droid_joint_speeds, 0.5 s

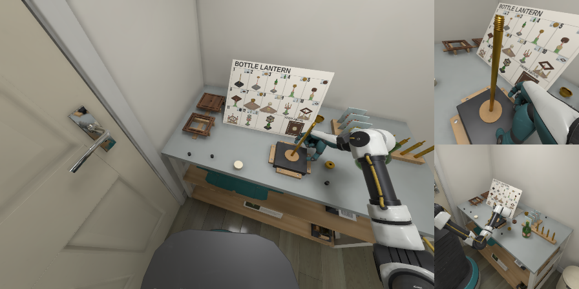R joints 22 42 100 70 -76 2, 520 -323 780, -11 41 -90, 96 26 0, 49, tips 12 4 118, 15 92 121, 6 44 74, -10 41 66, -22 39 59. Torso joints 234. Base. Head 4 46. Camera 138 0 1320, 59 5 -81, 7 -100 -1

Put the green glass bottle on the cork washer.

[0.04, 0.05, -0.04, 0.05, -0.02, -0.01, 0.55, 0.002, 0.002, 0.000, 0.000, -0.006, -0.001, 0.000, 0.000, 0.000, 0.000, 0.000, 0.000, 0.000, 0.000, 0.000, 0.000, 0.000, 0.000, 0.000, 0.00, 0.00]
